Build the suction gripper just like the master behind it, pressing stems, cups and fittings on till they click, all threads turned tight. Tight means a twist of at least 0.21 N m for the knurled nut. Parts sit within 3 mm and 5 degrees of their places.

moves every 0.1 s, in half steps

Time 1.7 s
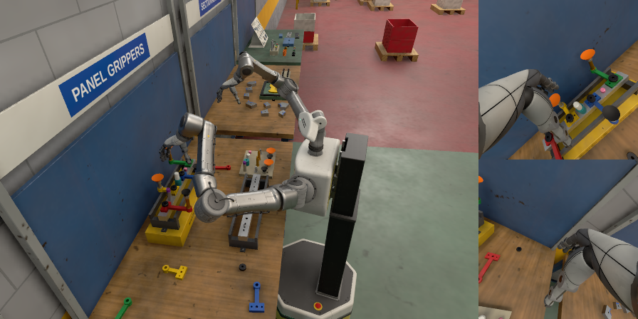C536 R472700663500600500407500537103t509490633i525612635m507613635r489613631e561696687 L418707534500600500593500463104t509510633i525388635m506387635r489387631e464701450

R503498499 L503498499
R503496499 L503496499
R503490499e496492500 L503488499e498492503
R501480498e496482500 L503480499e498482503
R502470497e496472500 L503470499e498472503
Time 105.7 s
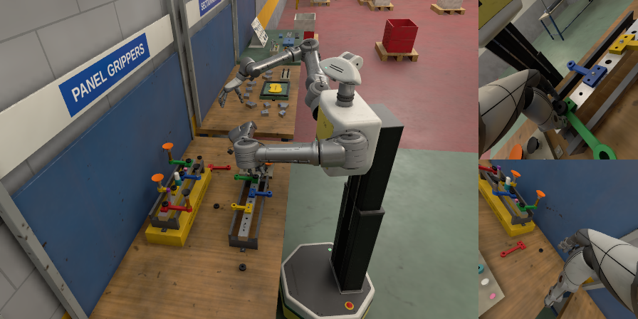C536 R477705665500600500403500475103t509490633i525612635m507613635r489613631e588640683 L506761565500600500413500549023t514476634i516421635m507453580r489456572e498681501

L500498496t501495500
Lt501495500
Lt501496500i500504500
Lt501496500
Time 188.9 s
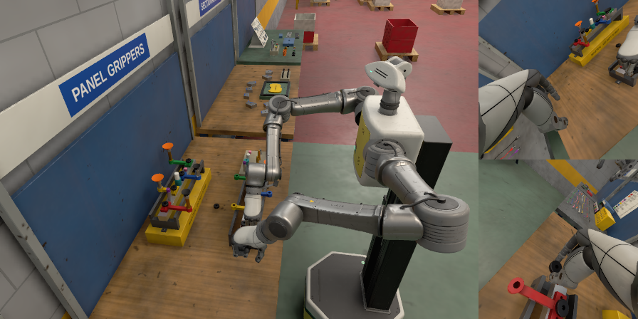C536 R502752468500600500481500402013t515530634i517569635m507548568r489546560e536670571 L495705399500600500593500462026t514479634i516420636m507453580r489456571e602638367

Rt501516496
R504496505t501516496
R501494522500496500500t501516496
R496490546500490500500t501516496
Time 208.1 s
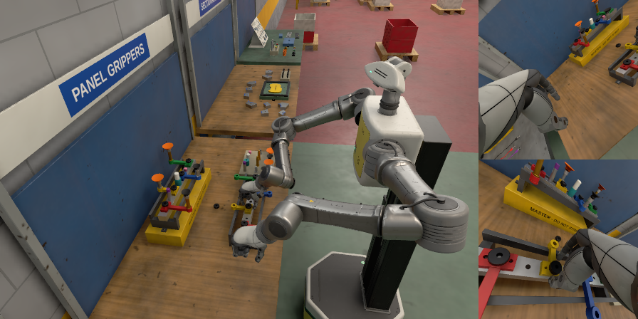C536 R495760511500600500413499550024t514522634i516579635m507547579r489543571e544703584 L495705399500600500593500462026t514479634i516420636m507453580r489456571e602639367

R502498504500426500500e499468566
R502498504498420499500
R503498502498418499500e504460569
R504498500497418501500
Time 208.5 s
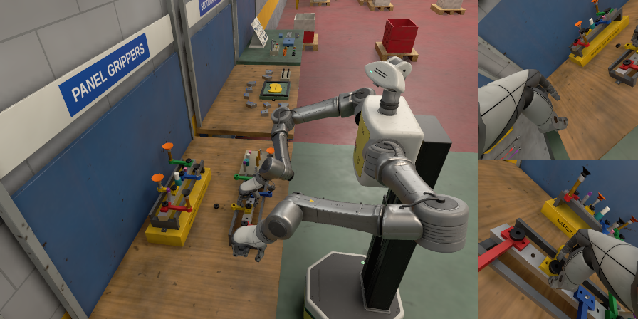C536 R495761512500600501400500497024t514523634i516579635m507547580r489543571e544696598 L495705400500600500593500462026t514479634i516420636m507453580r489456571e602639367

R502496501497438501500
R503498502498470499500
R503498502498492499500
hold
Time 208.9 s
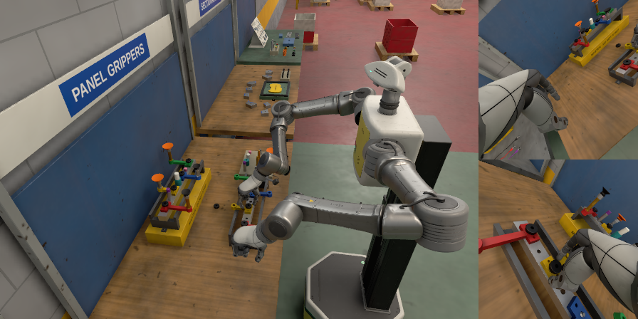C536 R495760511500600500405500469024t514523634i516579635m507547580r489543571e545692604 L495705399500600500593500462026t514479634i516420636m507453580r489456571e602638367

hold
hold
Rt500501500i500498500
Rt500505499i500495499
R502500501t501518496i502482496m500500498r500500498
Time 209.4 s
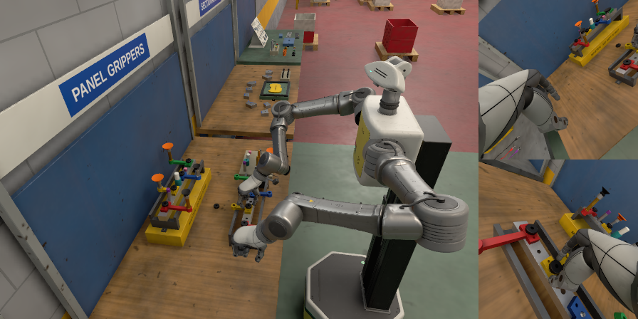C536 R495760511500600500405500469020t514525634i516576635m507547580r489543571e545693604 L495705400500600500593500462026t514479634i516420636m507453580r489456571e602638367

Rt500501500i500498500m500500501r500500501
Ri499504501r500500501
Rt500511498i501489498m499500500r500501500
Rt503530490i505471489m500500496r500500497
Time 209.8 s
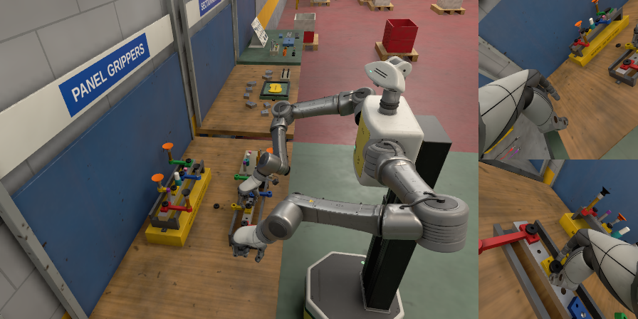C536 R495761511500600500405500469013t515530633i517571635m507547579r489544571e545693604 L495705399500600500593500462026t514479634i516420636m507453580r489456571e602638367

Rt505540483i507461482
Rt504538483m500500497r500500497
Rt504538483i505463482m500500497r500500497
Rt504538483m500500497r500500497
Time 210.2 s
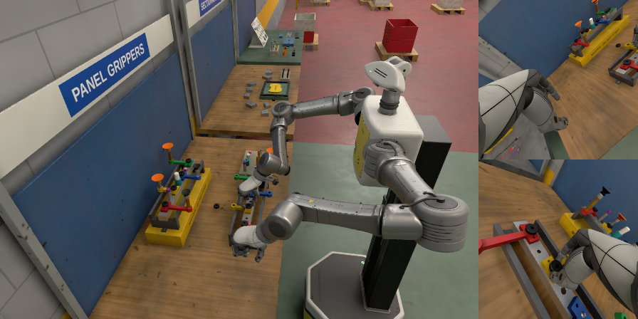C536 R495761511500600500405500469011t516531633i517570634m507547574r489544566e545693604 L495705399500600500593500462026t514479634i516420636m507453580r489456571e602638367

Rt504535485i506466484m500500497r500500497
Rt502528490i504473490m500500497r500501497
Rt502520494i503480494m500500497r500501497
Rt501516495i503484495m500500497r500501497
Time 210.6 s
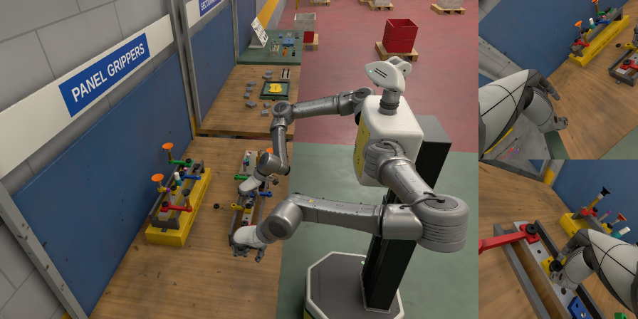C536 R495761511500600500405500469012t515531633i516570635m507547571r489544563e545693604 L495705399500600500593500462026t514479634i516420636m507453580r489456571e602638367

Rt501516495m500500497r500501497
Rt501517495m500501497
Rt501517495r500501499
Rt501517495r499501500
Rt501517495
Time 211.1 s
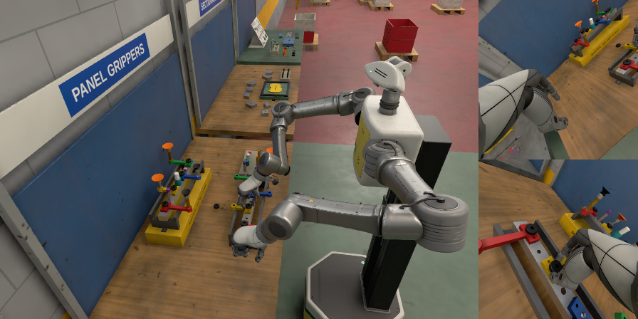C536 R495761511500600500405500469012t515530633i517570635m507548567r489546560e545693604 L495705399500600500593500462026t514479634i516420636m507453580r489456571e602638367

Rt501517495r500501500
Rt501517495
R502498501500512500500t501517495
R502498501500530500500t501517495
R503498499500544500500t501517495i502484495e495518465
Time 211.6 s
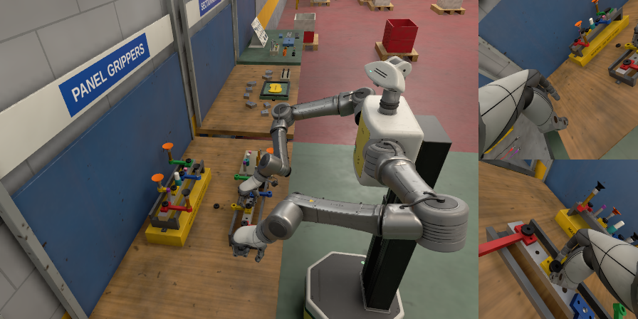C536 R495761511500600500402500482012t515530633i517570635m507548567r489547560e545694602 L495705400500600500593500462026t514479634i516420636m507453580r489456571e602638367

R503496499500550500500t502522493i503480493
R503496499500552500500t502526491i503476491
R503498499500552500500t503530489i504472489
R502498501502552501500t504534486i505469486e495518449
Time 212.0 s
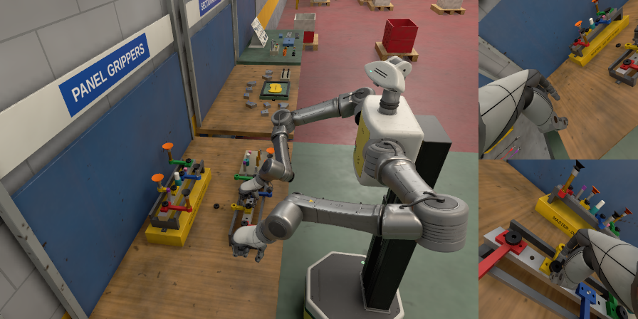C536 R495761511500600499402501519012t515530633i516569634m507548567r489547560e544699594 L495705399500600500593500462026t514479634i516420636m507453580r489456571e602638367

R503496502502550501500t505538484i507466484
R502496501502550501500t505539482i507464482
R503498499500552500500t505539482e497514445
R503498499500552500500t505539482e490492446
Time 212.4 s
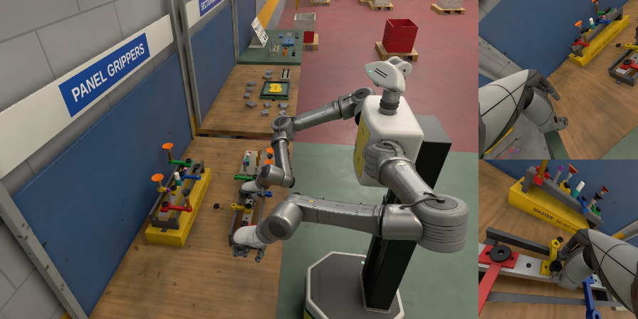C536 R495761511500600499415501553011t515531633i517569634m507548567r489547560e544703585 L495705399500600500593500462026t514479634i516420636m507453580r489456571e602638367

R502496501500552500500t505539482e484472444
R503496502502542501500t502521493i503481493e487470455
Rt500501500i499500500
R503496502500508500500t500499500i499500500
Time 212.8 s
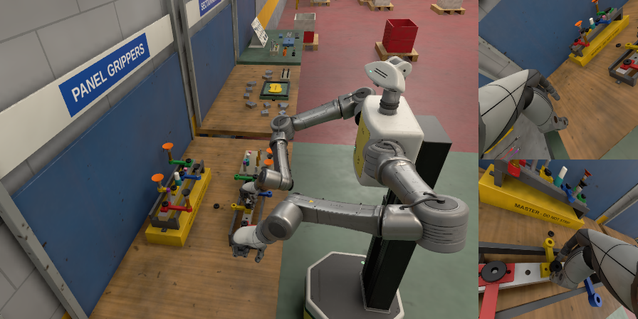C536 R495761511500600500429500570014t515529634i518571635m507548567r489547560e541698578 L495705399500600500593500462026t514479634i516420636m507453580r489456571e602638367

Ri499500500
Ri500500499
Rt500500499
R502498501t500496500i500504500m500500501
Rt499493500i499507501m500499506r500498505
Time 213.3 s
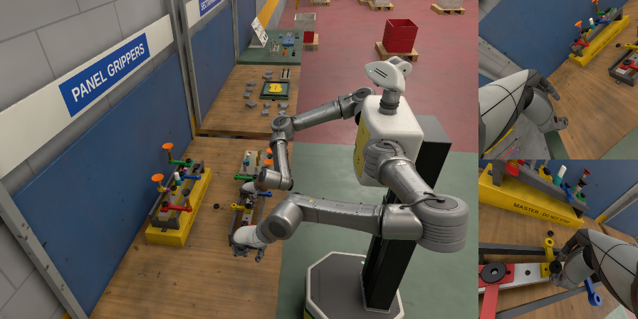C536 R495761511500600499429500571017t515527633i517573634m507548567r489547560e541698578 L495705399500600500593500462026t514479634i516420636m507453580r489456571e602638367

Ri499508501m500498508r500497507
Rt499497501i499504501m500498508r500497507
R502498501500478500500i500499500m500500507r500499506e493478512
R502498501500440500500t500501500i500498500r500500504e489456547
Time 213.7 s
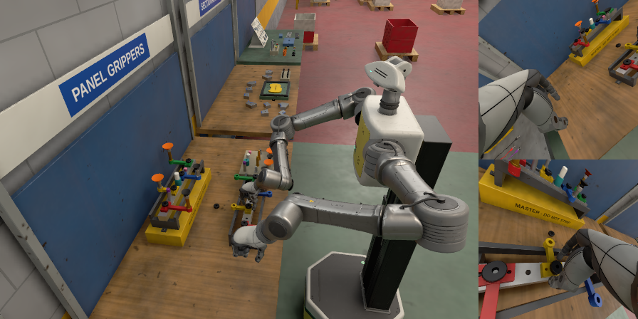C536 R495761511500600500426500567025t514522634i516580636m507546577r489543568e541697579 L495705399500600500593500462026t514479634i516420636m507453580r489456571e602638367

R502498504500410500500i500499500r500500503
R504498505500398500500m500500501e501458586
R504498505499398502500
R503498502497398501500e509458577
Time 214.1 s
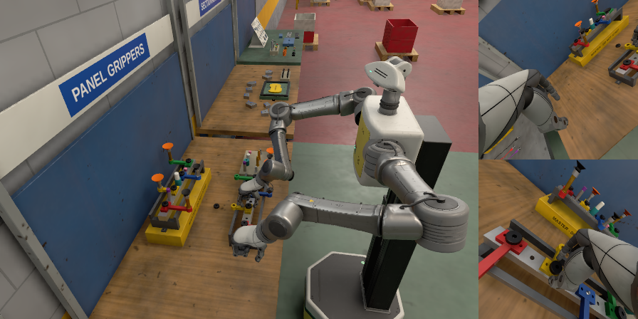C536 R495761511500600501400500505023t514523634i516579636m507547579r489543571e540688595 L495705400500600500593500462026t514479634i516420636m507453580r489456571e602638367

R503498502498420499500
R503496502498458499500
hold
hold
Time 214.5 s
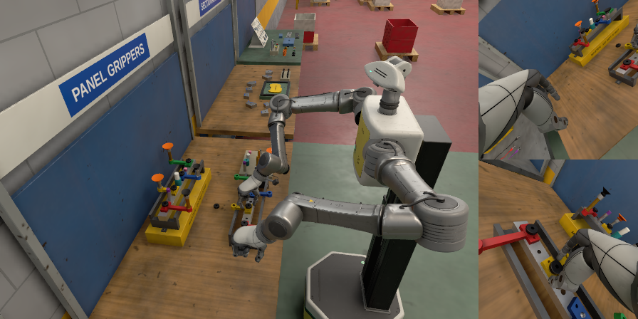C536 R495760511500600500405500469023t514523634i516579636m507547580r489543571e541683602 L495705399500600500593500462026t514479634i516420636m507453580r489456571e602638367

hold
R502500504497500501500i500499500
R504500505t500507499i501492499r500500499
Rt500501500i500498500r500500501
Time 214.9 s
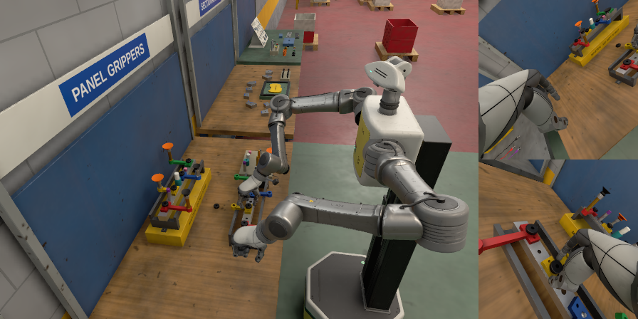C536 R495761511500600499405499469021t514524634i516577635m507547580r489543571e542683603 L495705399500600500593500462026t514479634i516420636m507453580r489456571e602638367

Rt501503500i500497500r500500501
Rt500502501i499497501r500500501
Ri500495500
Rt501503501i500494500
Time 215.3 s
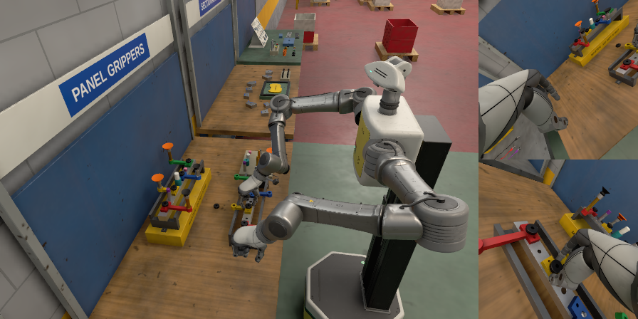C536 R495761511500600499405499469016t515528634i516573636m507547580r489543572e542683603 L495705399500600500593500462026t514479634i516420636m507453580r489456571e602638367

Rt501505500i500498499
Rt501505500
Rt501505499i501493499r500500499
Rt502520494i504476493m500500498r500500497
Rt504535486i507462484m500500496
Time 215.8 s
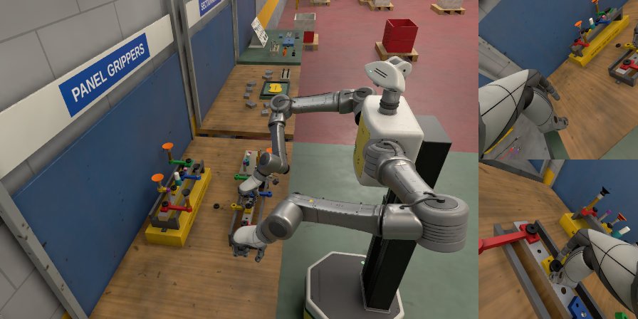C536 R495761512500600499405499469012t515531634i517572636m507547579r489543571e542683603 L495705400500600500593500462026t514479634i516420636m507453580r489456571e602638367

Rt505541481i508457478r500500497
Rt505541480m500500497r500500497
Rt505541480i509458478m500500497r500500497
Rt505541480i509457478m500500497r500500497
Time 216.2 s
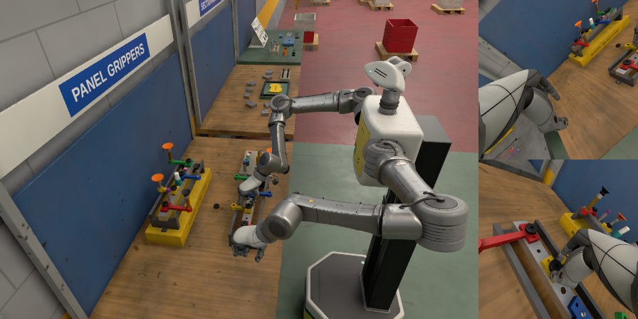C536 R495761512499600499405499469010t516533634i516571636m507547575r489543567e542684603 L495705400500600500593500462026t514479634i516420636m507453580r489456571e602638367

Rt505540481m500500497r500501497
Rt505540481m500500497r500501497
Rt506545476i510452473m500500497r500501497
Rt506549472i511450469m500500497r500501497
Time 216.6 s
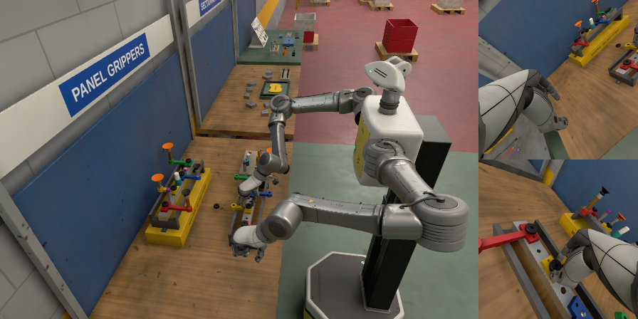C536 R495761512499600499405499469010t516533634i516571636m507547571r489544563e542684603 L495705400500600500593500462026t514479634i516420636m507453580r489456571e602638367

R503498499500502500500t507549472i512449468m500501497
R503496499500516500500t507548472i512448468r500501498
R501496498500530500500t506547473m500501499r500502499
R499496497500538500500t506547473
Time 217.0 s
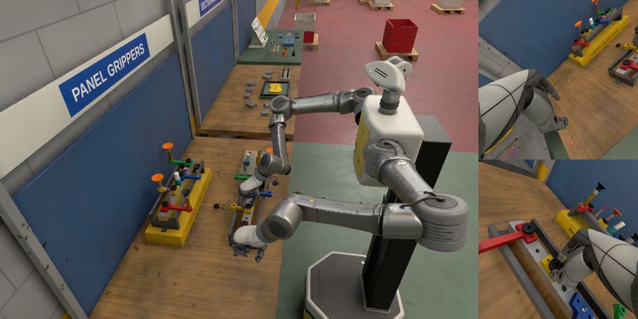C536 R496761512500600499402499479009t516534633i516572635m507548568r489546560e542685602 L495705400500600500593500462026t514479634i516420636m507453580r489456571e602638367

R500496496500540500500t506547473e492510465
R500496496500540500500t506548472
R501496494500540500500t506548472
R501496494500540500500t506548472
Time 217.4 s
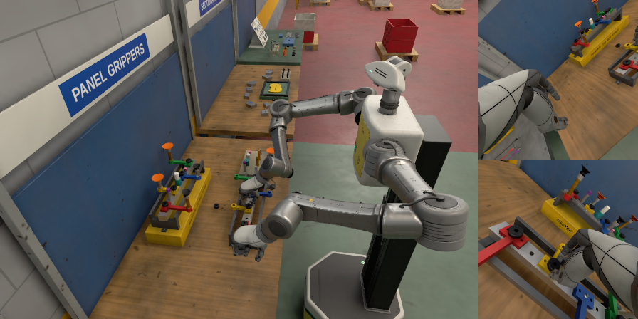C536 R496761513500600500400500507007t516535633i516570634m507548568r489547560e541688596 L495705400500600500593500462026t514479634i516420636m507453580r489456571e602639367

R499496490500540500500t507547472i511451471
R498496487500540500500t507547472
R498496487499540502500t507547472e495514456
R497494485497540501500t507547472e496514454
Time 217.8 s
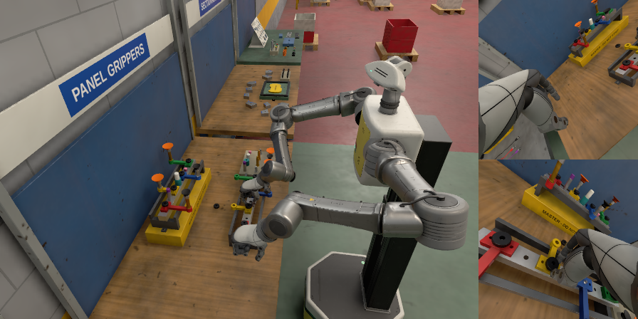C536 R496761514500600500406500534003t516537633i517565633m507548568r489547560e541692590 L495705400500600500593500462026t514479634i516420636m507453580r489456571e602639367

R494494483497538501500t506545473e496512454
R493494480499524502500t506544473i509457473
Rt506545473
Rt506543474
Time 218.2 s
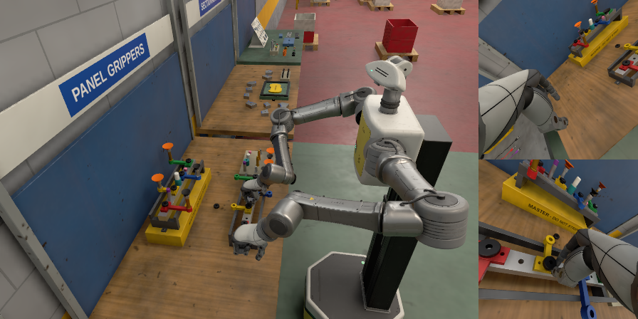C536 R497761516500600500414500551000t517542631i518557631m507548568r489547560e541694586 L495704401500600500593500462026t514479634i516420636m507453580r489456571e601638367

Rt505539476i508465476
R499500495500500500500t505539476
Rt505539475i508466476
R498500487t505539475
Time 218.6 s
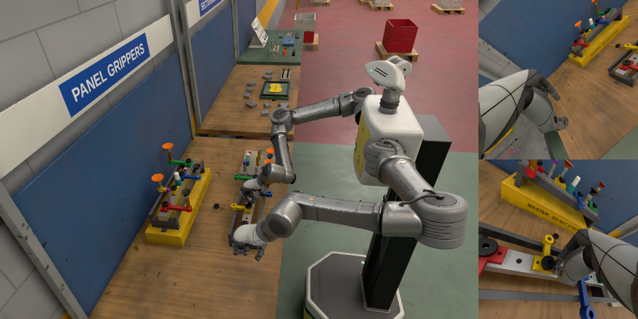C536 R497762516501600501414500550000t518545630i519553630m507548568r489547560e541694587 L495705400500600500593500462026t514479634i516420636m507453580r489456571e602638367

R499500486500500500500t505539476
Rt505539475i508465475
Rt505539475
Rt508538475
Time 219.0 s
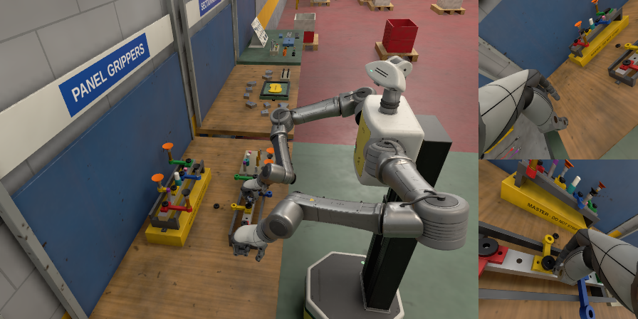C536 R497762516501600501414500551000t518545631i519554631m507548568r489547560e541694587 L495705400500600500593500462026t514479634i516420636m507453580r489456571e602638367

R501500498500500500500t508537475
Rt508537474i508466474
Rt508536474
Rt508535474i508467475
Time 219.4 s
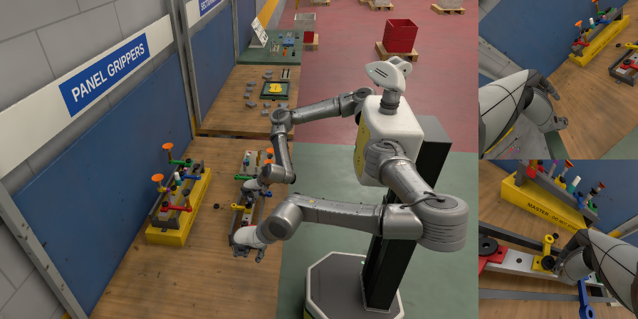C536 R497762516501600501414500550000t518545630i519554631m507548568r489547560e541694588 L495705399500600500593500462026t514479634i516420636m507453580r489456571e602638367

R503498502
Rt508534475i509469476
R502498501
Rt508533475i509471477
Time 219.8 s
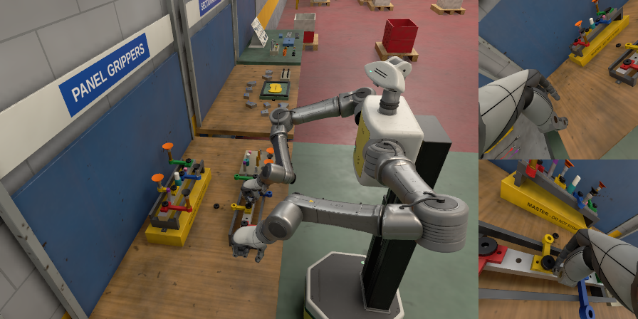C536 R497762517501600501414500550000t518544629i519553630m507548568r489547560e541694588 L495705399500600500593500462026t514479634i516420636m507453580r489456571e602638367

Ri508472478
Rt507532476i508473479
Rt505523484i506482487m499500502r500499502
Rt500499498i501507502m499499505r500497506
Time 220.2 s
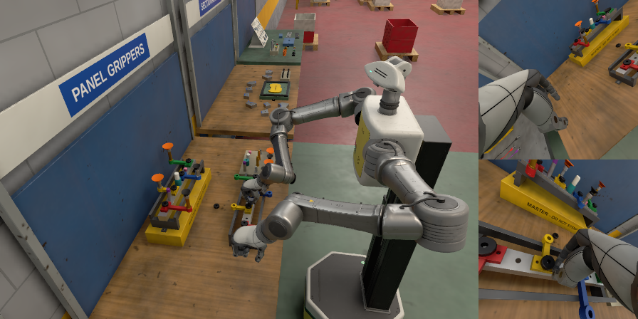C536 R497762517501600501414500551000t518543628i519552628m507548568r489547561e541694589 L495705400500600500593500462026t514479634i516420636m507453580r489456571e602638367

Rt496478504i498531509m499499510r500499507
R503496499500498500500t495473505i497535510r500497508
R496494486496476502500t494469505i497526506m500500507r500499506
R488498472496448502500t497483502i498513501
